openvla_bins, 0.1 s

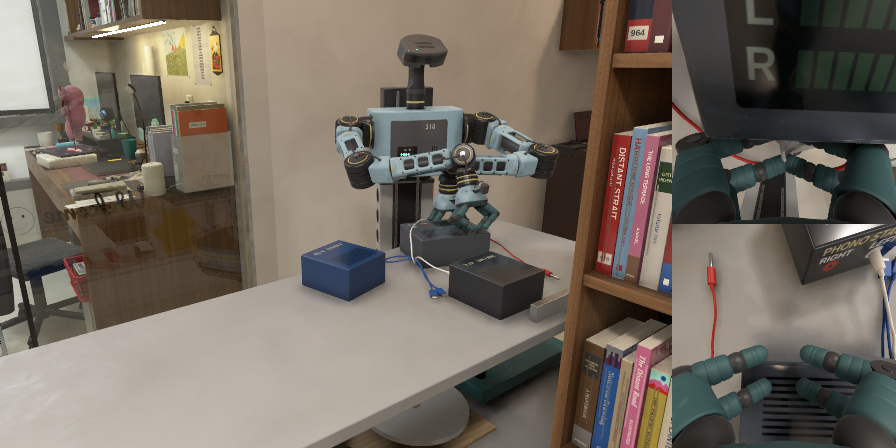R 390 27 1462, 14 99 -10, -96 10 -27, 26, tips 19 -21 109, 19 21 109, -19 19 109, -19 -20 108. L 350 30 1667, 2 95 30, -96 11 -27, 6, tips 19 11 107, 19 -11 107, -19 -4 107, -19 6 108. Base. Camera 559, -2 -95 -30

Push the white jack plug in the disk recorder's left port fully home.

128 128 128 128 128 128 60 128 128 128 128 128 128 128 128 128 128 128 128 128 128 128 128 128 128 0 128 128 128 128 128 128 128 128 128 128 128 128 128 128 128
